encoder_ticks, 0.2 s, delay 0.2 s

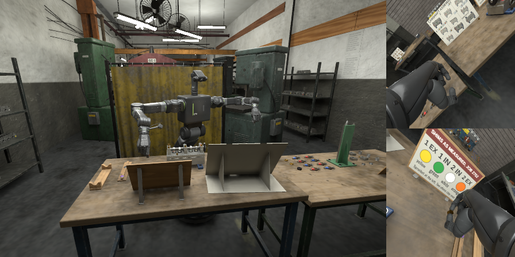R joints 75 92 -80 87 77 -47 23, 427 -629 135, 0 -1 -100, 92 -38 0, 3, tips 18 34 106, 19 57 108, 7 45 63, -10 43 56, -22 41 50. L joints 43 88 -35 113 103 -57 -19, 412 359 204, 5 -4 -100, -77 63 -7, 12, tips 17 -28 107, 18 -66 108, 6 -43 74, -10 -40 66, -22 -39 60. Torso joints 289. Base. Camera 1452 -964 590, -81 53 -26, 55 84 -1
2896,3100,1141,3035,2923,1508,2310,3,18,34,106,19,57,108,7,45,63,-10,43,56,-22,41,50,2532,3050,1655,3330,3221,1404,1836,12,17,-28,107,18,-66,108,6,-43,74,-10,-40,66,-22,-39,60,289,0,0,2048

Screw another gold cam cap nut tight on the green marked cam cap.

2975,3151,1120,3255,2943,1456,2275,0,18,38,104,20,51,104,7,45,63,-11,44,55,-21,41,51,2533,3051,1656,3331,3222,1403,1836,12,17,-28,107,18,-66,108,6,-44,73,-10,-40,66,-22,-39,60,288,0,0,2048
